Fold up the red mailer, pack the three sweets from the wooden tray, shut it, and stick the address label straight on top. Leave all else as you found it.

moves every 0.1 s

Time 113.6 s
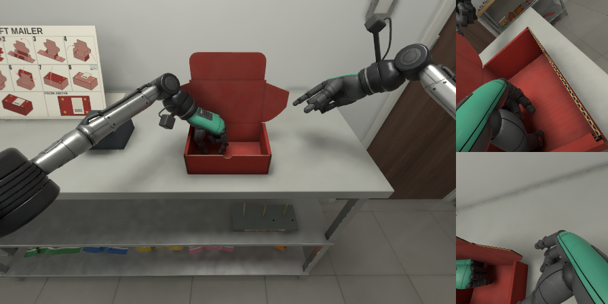C544 R547573370417552483507541591072t515488623i515606624m506543574r490540566l478539560e607559276 L490606363501600501400501496017t514475624i515431625m506457575r490460566l479461560e423559294 E500538

R500502503
L499516500t501500501
hold
Lt501501501
R492503501499500500500
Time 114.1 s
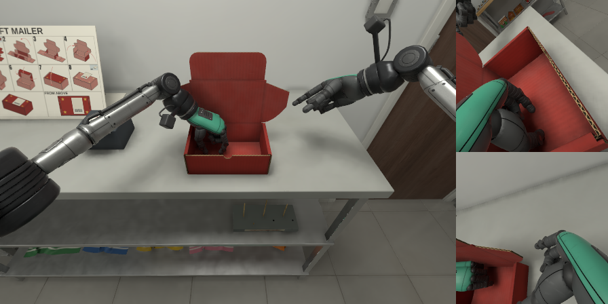C544 R547573370416552484508541591072t515488623i515606624m506543574r490540566l478539560e607559276 L489606363500600501400500496016t515475624i515430625m506457575r490460566l479461560e423559294 E500538

R476504500 Lt501502501
R468505496 Li499495502
R471504491
R482504485 Lt501502500
R492504480 Li498494501
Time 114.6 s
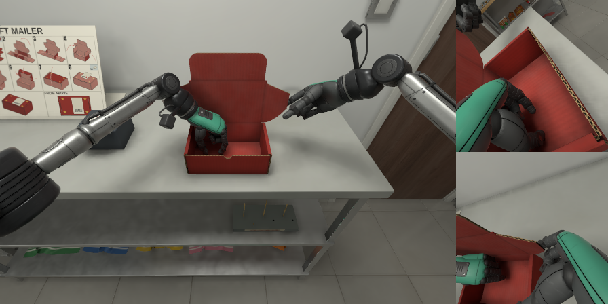C544 R535574364416552484508542591072t515488623i515607623m506543574r490540566l478539560e606561275 L490606363501600501400501496017t514476624i515432626m506457575r490460566l479461560e423559294 E500538

R495505477 Lt502502500
R491506477i499498501 Li499493501
R485507481501502500500 Li499492501
R479507485504505499500i499495502
R474506490507509499500i499494502 Li499491501
